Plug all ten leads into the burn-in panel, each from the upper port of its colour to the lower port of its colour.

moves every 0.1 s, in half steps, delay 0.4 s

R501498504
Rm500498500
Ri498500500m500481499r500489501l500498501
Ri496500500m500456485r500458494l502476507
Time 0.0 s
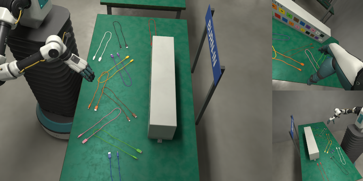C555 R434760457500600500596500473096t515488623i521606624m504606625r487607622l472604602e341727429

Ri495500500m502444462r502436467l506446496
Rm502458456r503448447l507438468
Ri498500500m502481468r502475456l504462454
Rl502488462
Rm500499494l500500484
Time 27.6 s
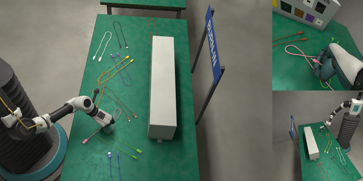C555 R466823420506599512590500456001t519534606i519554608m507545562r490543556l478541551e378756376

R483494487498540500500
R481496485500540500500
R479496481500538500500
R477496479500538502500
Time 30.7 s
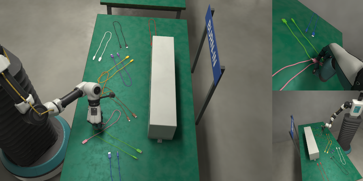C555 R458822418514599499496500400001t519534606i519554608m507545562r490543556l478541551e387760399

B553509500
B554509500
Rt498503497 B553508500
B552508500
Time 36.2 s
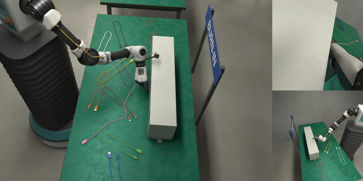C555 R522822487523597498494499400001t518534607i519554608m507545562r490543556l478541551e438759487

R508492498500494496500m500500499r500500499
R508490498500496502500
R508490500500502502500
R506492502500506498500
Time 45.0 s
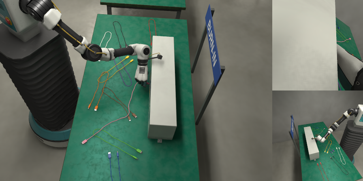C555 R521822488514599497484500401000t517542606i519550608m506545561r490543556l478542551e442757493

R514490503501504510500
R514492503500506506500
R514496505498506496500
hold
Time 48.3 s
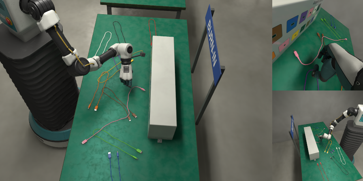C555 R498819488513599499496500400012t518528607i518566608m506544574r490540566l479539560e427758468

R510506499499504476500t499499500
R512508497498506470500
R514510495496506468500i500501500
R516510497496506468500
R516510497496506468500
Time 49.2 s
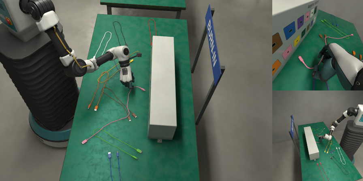C555 R502821487535594497492500400014t517527607i518567608m506544575r490540566l479539560e422762469

hold
hold
hold
R516504499500502500500
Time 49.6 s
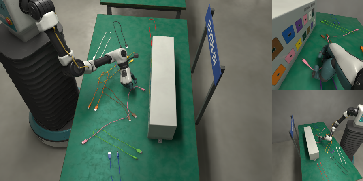C555 R505823486552585494488500401014t517527607i518568608m506544575r490540566l479539560e419765472

R536514496
R553522493500504498500
R555526491
R540524494500502500500
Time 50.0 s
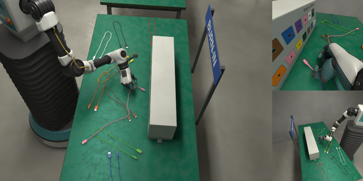C555 R506824486554584493487500401014t517527607i518568608m506544575r490540566l479539560e418765472

R522522497
R506522500
R498520502
R496512502
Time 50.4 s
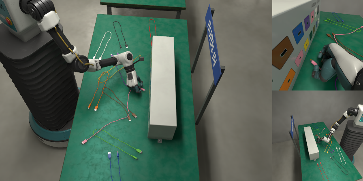C555 R517829484554584492485500401014t517527607i518568608m506544575r490540566l479539560e424765480

hold
Ri499500500
Rt499499501
Rl500501499
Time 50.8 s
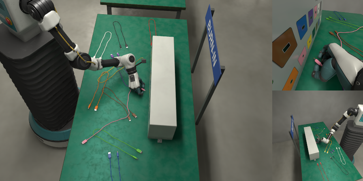C555 R518833484555583492485500401014t518527606i518568608m506544575r490540566l479539560e426766486

Rt499498501
R498506502
Rt500504501i501496501
hold
Ri501495500
Ri500495500l500499501
Rt499502500i500495500
R496504500t499498500i500495500
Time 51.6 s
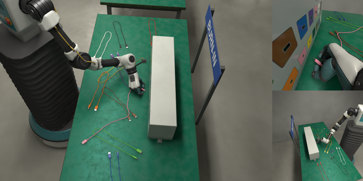C555 R519833484554584492485500401014t518527606i517567607m506544575r490540566l479540559e427766486

Ri500495500
Rt499497500
Ri501495500
hold
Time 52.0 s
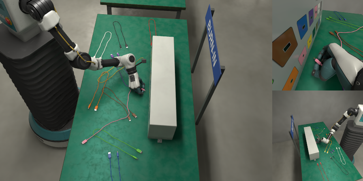C555 R519833484554584492485500401007t519530606i518561608m506544575r490540566l479539560e427766486

Ri500495500
Rt499503500i500498499
Rt500509497i501493495m500500497r500500498l500501498
Rt501515494i503489492r500500497l501500497
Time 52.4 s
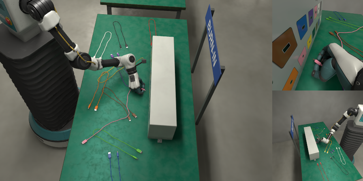C555 R519833484554584492485500401007t518529606i518558608m506544575r490540566l479539560e427766486

R498496502t501514493i503488492m500500497l501500497
R498482504t501514493i503486492m500500497r500500497l501501497
R495466512500498498500t501514493m500500497r500500497l501500497
R490454525500492498500t500509496i502488494m500500497r500500497l500500498
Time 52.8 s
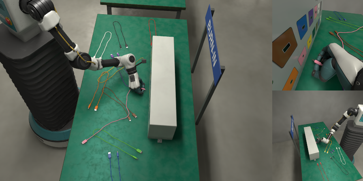C555 R519833484554584492485500401005t518529606i519554608m506544574r490540566l479539560e427766486

R479460551500482500500t500506497i502490495m500500497r500500497l500500498
R471476578500470500500t500504498i501492496m500500497r500500497l500500498
R464492600500464500500t500506497i501490494m500500497l500501498
R461498606500460498500t501508496i503489493m500500497r500501498l500501498
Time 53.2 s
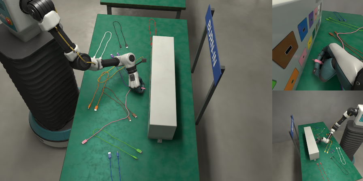C555 R518830484554584492485500401000t519535605i519554607m506544570r490540562l479540556e426765484

R461498608500460500500t500504498i501492495m500500497r500501498
R463498606500460500500t501505497i499491494m500501498l500501499
R465496608500460500500t501504497i502492495r499501499l500501499
R463498608500460500500t501505497i501491494
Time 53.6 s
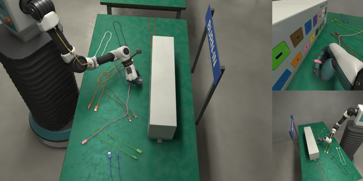C555 R514825496555584500500500400000t518535606i519554609m506544566r490540559l479539553e420768482

R463498606502460498500t501504498i500492495r500501499
R463498606502460500500r500502499
R463498606500460500500t501505497i501491494
R463498606500460500500i500492495
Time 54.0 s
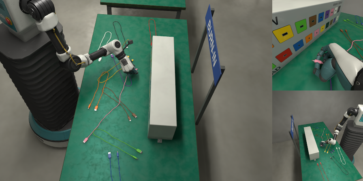C555 R505825521552584517531500405000t518535606i521554609m506545563r490541557l478541551e410773489

R477502605502464500500i501491494
R506506601502474500500
R533514588500484500500t500504498
R550518571500492500500t501506497i501490494
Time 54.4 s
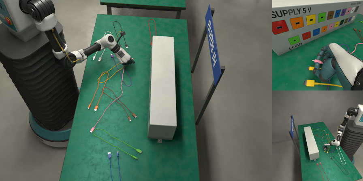C555 R498825543545584530556500417000t518535606i520554609m506545563r490543556l478541551e402776498

R547522549t501508496i501489493
R528526526t501509495i501487491
R507522508t501511494i502486490
R498510500t501507497i502490494m500500499
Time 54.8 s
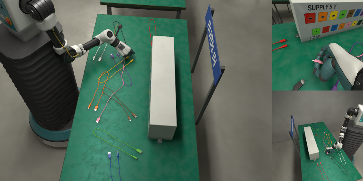C555 R497826562539584538570500429000t518535606i520554609m506545563r490543556l478541551e402776510

Rt500506497i502490495
hold
hold
hold
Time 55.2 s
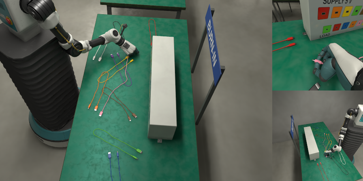C555 R505832570538584539572500431000t518535606i519554608m506545563r490543556l478541551e409773519

Rt501507497m500500501
Rt500503499i500495496m500499503r500499502l500499501
Rt500497501i499505498m500498507r500499504l500499503
Rt500492502i498513499m500500508r500497507l501498507
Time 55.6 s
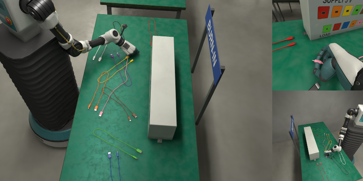C555 R505832571538584539572500431000t518535606i520554609m506545562r490543556l478541551e409773519

Rt499491502i498514500m500500509r500498508l501499505
Rt499491502
Rt499493500i499503500r500500502l500500503
Rr500500501l500500503
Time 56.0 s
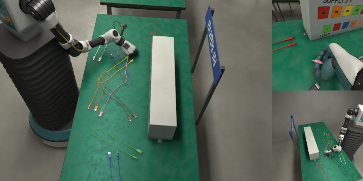C555 R505832570538584539572500431001t518534606i519555608m506544565r490542558l478541552e409773519

R498496502t499497499l500500504
R498474500t499499499l500500502
R496450498496498502500t500507498i501494498m500500498r500501499l500500499
R494450494487492509500t501514496i502488495m500500497r500500497
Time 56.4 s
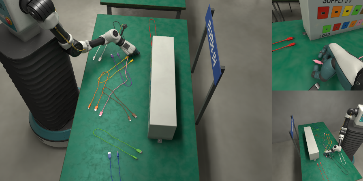C555 R505832570538584539572500431016t518526607i517568608m506544574r490540565l479539558e409773519

R491468487479486519500t502517495i503485493m500500497l501500497
R491484485475482522500t500497501i500501501m500500502r500500501l501500500
R491490485475480522500t499493504i498508505m500500502r500500502l500500501
R489492485473482520500i498510505
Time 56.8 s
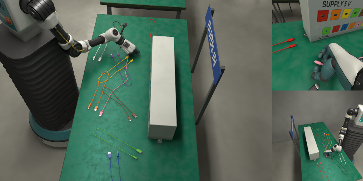C555 R504828570537584539572500431016t517524606i517567607m506544574r490540566l479539560e408774518

R489492485473484518500m500500501r500500501
R491492489477486515500
R493494492483490511500
R494496496490494507500
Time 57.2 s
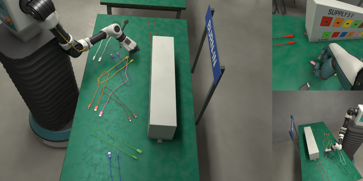C555 R502825567521594528580500440007t518531605i518561606m507544573r490540565l479539559e410773517

hold
hold
hold
R502502504500510498500
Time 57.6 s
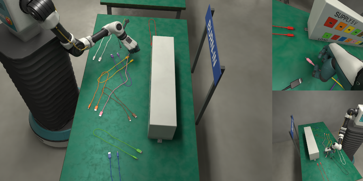C555 R500824564509599514585500448012t517528607i518566608m507544574r490540566l478539560e412772518

R505510508500518498500
R509518515500526500500
R511522517500530500500
R509524515500528500500
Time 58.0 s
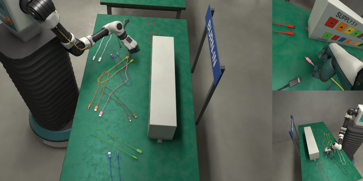C555 R500824563507599512586500449012t517528607i518566608m507544574r490540566l478539560e413772519

R503524510500520498500
R500524504
R498522500
R498514498
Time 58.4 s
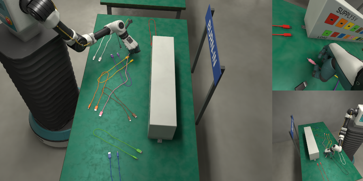C555 R502828566509599510576500435012t517528607i518566608m507544574r490540566l478539560e416769526

Rt501500500
R498508498500500502500
hold
Rt501499501
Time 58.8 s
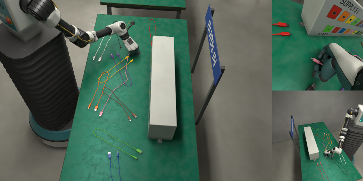C555 R503833567511599510570499429011t517528606i518566608m507544574r490540566l478539560e418766531

R496506498t501504501i500496501
hold
Ri500496501
Ri500496501
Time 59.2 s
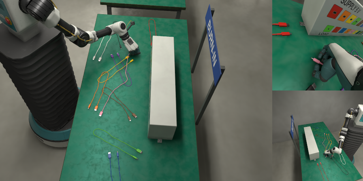C555 R503833567510599510570500429011t517529605i518565607m507544574r490540566l478539560e419766532

Rt500502500i500495500
Rt500499500
Rt500497500i501496500
Rt500497501i501496501
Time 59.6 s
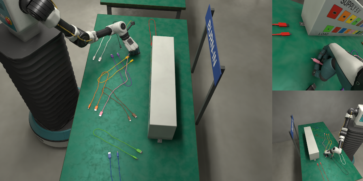C555 R503833567510599510570500429007t518531606i518562607m507544574r490540566l478539560e419766532

hold
Ri500496501
Ri500496501
hold
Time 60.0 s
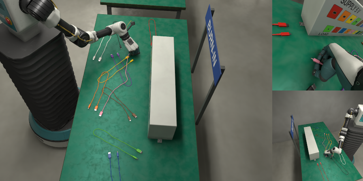C555 R503833567511599510570500429005t518531605i519557607m507544574r490540566l478539560e419766532

Rt500505499i500497498m500500499r500500499l500500499
Rt501512495i502492494m500500497r500500497l501500497
Rt502516493i503488491
Rt501513494m500500497r500500497
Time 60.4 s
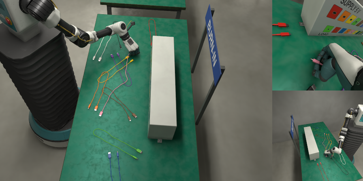C555 R503833567511599510570500429003t518530606i519553607m507544574r490540566l478539560e419766531

R498496498t501513494i502485492m500500497r500500497l501500498
R498482498i503486493m500500497l500500498
R497466490500504500500i503485491m500500497r500500497l500500498
R496452476500508500500t501509495i502488493m500500497r500500497l500500498
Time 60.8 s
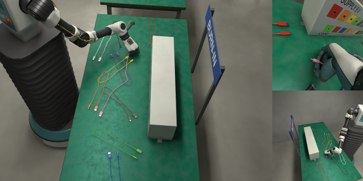C555 R503833567510599510570500429000t518535605i520553606m507544571r490540563l479539557e419766532

R493458447500516500500t501504498i502493496m500500497l500501498
R491472417500524500500m500500497r500501498l500501498
R490488395500532500500t501505497i500491494m500500497l500501498
R491490387498534500500t501504497i499492494l500501498
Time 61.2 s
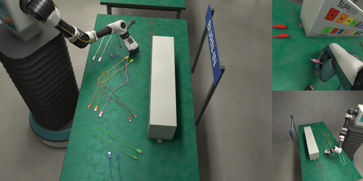C555 R503829566510599510569500427000t517535606i519553608m507544568r490540560l479540555e418767530

R491490387498534500500t501506497i500490494m500501498r499501499
R491492389500534500500t501508496i502489493l500501499
R491492387500534502500t501509495i503488492r499501499
R491492387500534502500t501505497i500491494r500501499
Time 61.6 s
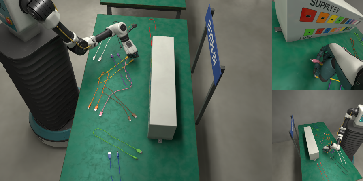C555 R502825548512599508555500416000t518535606i520554608m507544564r491541557l478541552e417770519

R491490389498534500500t501504498i500492495r500502499
R491492389498534500500
R493492389498534502500t501505497
R493490389500534502500t501504498
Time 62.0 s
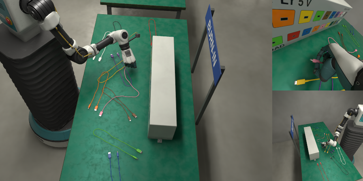C555 R500824525513599505533501406000t517535606i520554608m507545563r490542556l478542551e419771502

R492490403500530500500
R493492425500524500500t500506497i502490494
R495494454498514502500t500505497i502491494
R497494482498506502500i501492495
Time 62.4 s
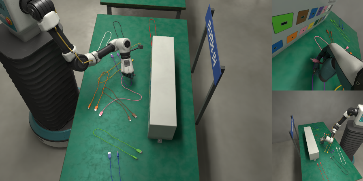C555 R499823502513599502510500400000t518535606i519554608m507545563r490543556l478542551e423767484

hold
R500498504
hold
R504498502
